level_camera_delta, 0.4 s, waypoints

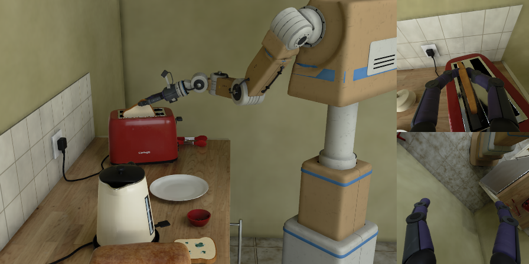R 527 222 1997, 0 100 0, -75 0 -66, 126, tips 0 -74 146, 0 74 147. L -217 473 1672, -93 35 6, 8 6 99, 4, tips 0 11 145, 0 -9 145. Camera 1621, 0 33 94, 100 0 0

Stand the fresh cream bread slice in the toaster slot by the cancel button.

R500500500 L526515505500500500497t500499500i500502499
